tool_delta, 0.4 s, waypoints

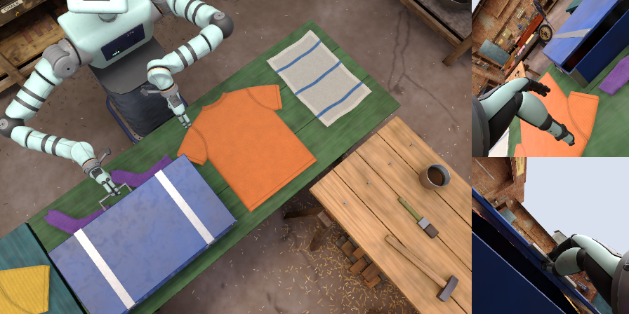R -406 1294 281, 51 58 -63, 37 -81 -45, 0, tips 13 37 104, 19 43 106, 3 40 102. L -189 1259 569, 0 100 1, -62 0 79, 81, tips 13 10 103, 18 -89 104, 3 -90 105. Base. Camera 1470, 2 95 31, 100 -2 0

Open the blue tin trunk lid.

R501544480501500500500t503523489i497483492m500498500 L500500500
